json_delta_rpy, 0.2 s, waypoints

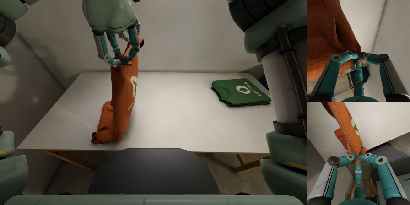R 386 93 1251, 23 7 -97, -83 -50 -23, 5, tips 0 -12 145, 8 3 142, -10 5 143. L 612 93 1243, 36 -27 -89, 85 48 19, 2, tips 0 10 144, 8 -4 143, -7 -4 143. Base. Head 0 48. Camera 105 2 1388, 67 0 -75, 0 -100 0

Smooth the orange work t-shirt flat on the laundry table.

{"right": {"position": {"x": 0.1, "y": -38.0, "z": -42.7}, "rotation": {"roll": 1.6, "pitch": -2.0, "yaw": 0.1}, "thumb": {"thumb_x": 0.0, "thumb_y": 18.6, "thumb_z": -11.1}, "index": {"index_x": -20.0, "index_y": -9.8, "index_z": -14.6}, "middle": {"middle_x": 22.3, "middle_y": -11.8, "middle_z": -15.7}}, "left": {"position": {"x": 0.9, "y": -37.5, "z": -41.7}, "rotation": {"roll": -1.0, "pitch": -2.4, "yaw": -0.6}, "grip": 0.06, "thumb": {"thumb_x": 0.0, "thumb_y": -16.9, "thumb_z": -10.3}, "index": {"index_x": -21.9, "index_y": 11.9, "index_z": -16.1}, "middle": {"middle_x": 21.8, "middle_y": 11.8, "middle_z": -16.2}}, "base": {"forward": 0.0, "left": 0.1, "turn_left": 0.0}, "head": {"pan": -0.1, "tilt": 0.0}}
